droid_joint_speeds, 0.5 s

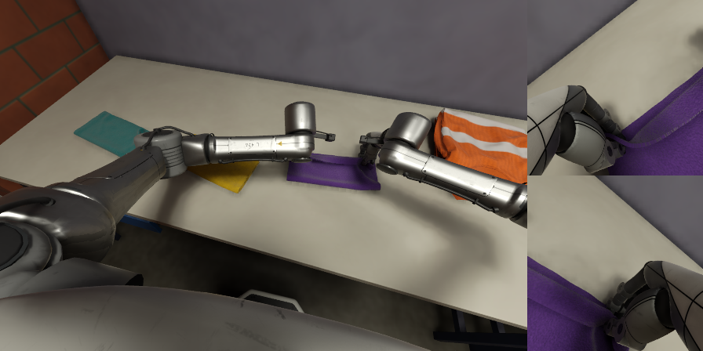R joints 48 53 -66 108 36 -69 70, 652 -224 848, -12 0 -99, 99 0 -12, 0, tips 18 46 133, 27 61 136, 6 60 135, -11 54 131. L joints 53 24 -67 97 29 -85 78, 642 -4 848, -12 0 -99, -99 1 12, 0, tips 19 -50 132, 23 -63 137, 5 -58 134, -11 -54 131. Torso joints 747. Base. Head 12 55. Camera 127 14 1434, 56 12 -82, 21 -98 0

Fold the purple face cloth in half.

[0.02, -0.02, 0.00, -0.05, 0.02, 0.01, -0.03, 1.00, -0.008, -0.064, 0.029, 0.006, 0.036, 0.015, 0.001, 0.022, 0.007, 0.000, 0.016, 0.000, 0.01, 0.00, 0.01, -0.02, 0.01, 0.01, -0.01, 1.00, -0.008, 0.062, 0.028, 0.006, -0.039, 0.016, 0.002, -0.022, 0.008, 0.000, -0.013, 0.000, 0.000, 0.000, 0.000, 0.000, 0.00, 0.00]
